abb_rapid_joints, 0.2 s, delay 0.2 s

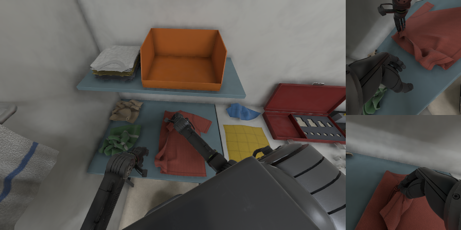R joints 4 14 -12 91 -15 -50 78, 551 -240 815, 39 27 -88, 68 -73 8, 0, tips 11 44 101, 19 47 106, 3 50 106, -11 41 103, -23 43 92. L joints 2 14 -40 116 10 -74 5, 373 3 852, -5 3 -100, -77 63 5, 44, tips 12 -11 104, 18 -67 105, 3 -68 105, -11 -68 102, -23 -69 92. Torso joints 811. Base. Head -26 52. Camera 120 -33 1475, 56 -27 -78, -43 -90 0
T_ROB_R: MoveAbsJ [4.2,13.9,-12.3,90.9,-14.5,-50.5,78.0], vmax, fine, tool0;
T_ROB_R: g_MoveTo 0.0;
T_ROB_R: Set_thumb [11.4,43.9,100.6];
T_ROB_R: Set_index [19.4,47.3,105.8];
T_ROB_R: Set_middle [3.5,49.8,106.2];
T_ROB_R: Set_ring [-10.6,41.0,102.5];
T_ROB_R: Set_little [-22.9,43.0,91.6];
T_ROB_L: MoveAbsJ [2.2,13.7,-39.8,115.8,10.0,-74.2,4.9], vmax, fine, tool0;
T_ROB_L: g_MoveTo 43.5;
T_ROB_L: Set_thumb [12.3,-11.3,104.5];
T_ROB_L: Set_index [17.6,-67.3,105.3];
T_ROB_L: Set_middle [3.2,-67.6,105.1];
T_ROB_L: Set_ring [-10.6,-67.7,102.3];
T_ROB_L: Set_little [-23.0,-69.4,92.1];
Set_torso [811.5];
Set_base [0.0,0.0,0.0];
Set_head [-25.7,51.5];

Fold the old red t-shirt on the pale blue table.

T_ROB_R: Set_thumb [14.8,54.3,95.6];
T_ROB_R: Set_index [17.1,34.3,100.6];
T_ROB_R: Set_middle [3.7,42.2,102.3];
T_ROB_R: Set_ring [-10.6,40.9,102.5];
T_ROB_R: Set_little [-22.8,43.0,91.7];
T_ROB_L: MoveAbsJ [7.8,16.8,-38.2,101.8,49.6,-70.3,-39.2], vmax, fine, tool0;
T_ROB_L: g_MoveTo 43.7;
T_ROB_L: Set_thumb [12.4,-11.2,104.5];
T_ROB_L: Set_index [17.6,-67.4,105.3];
T_ROB_L: Set_middle [3.2,-67.7,105.1];
T_ROB_L: Set_ring [-10.6,-67.9,102.3];
T_ROB_L: Set_little [-23.0,-69.6,92.1];
